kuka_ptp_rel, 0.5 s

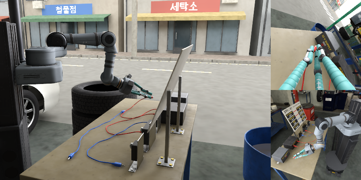R joints -61 54 80 108 37 -88 118, 689 148 72, 91 -8 -42, 41 -4 91, 14. Torso joints 860. Base. Camera 154 -1252 461, 29 93 -23, 95 -30 1

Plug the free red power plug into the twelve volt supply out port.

PTP_REL {A1 1.40, A2 -13.41, A3 5.30, A4 -24.01, A5 31.84, A6 17.68, A7 -18.05}
GRIP(0.3)
